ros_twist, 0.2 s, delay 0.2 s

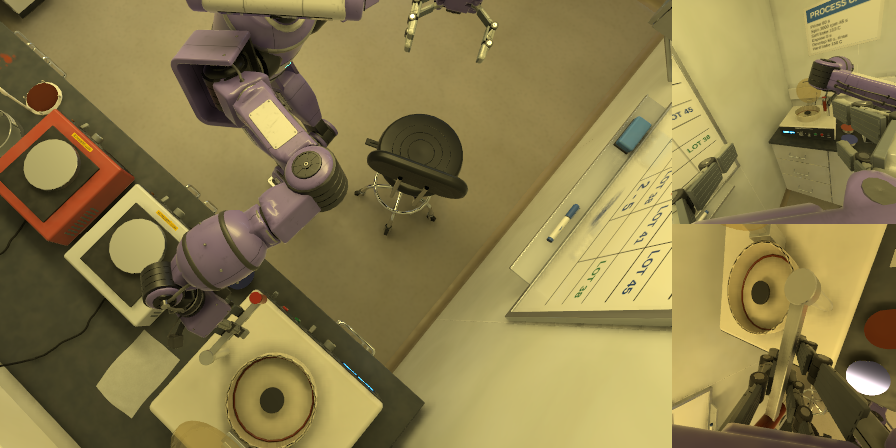R 455 -582 281, 50 0 -87, -87 1 -50, 18. L 432 95 535, 42 -89 -17, -90 -43 -1, 128. Camera 600 -417 1285, -13 16 -98, 75 66 0

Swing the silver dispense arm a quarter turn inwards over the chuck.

right_twist: {linear: {x: 0.057, y: -0.015, z: 0.000}, angular: {x: 0.01, y: 0.01, z: -0.73}}
right_gripper: {position: 0.016}
left_twist: {linear: {x: 0.000, y: 0.000, z: 0.000}, angular: {x: 0.00, y: 0.00, z: 0.00}}
left_gripper: {position: 0.128}
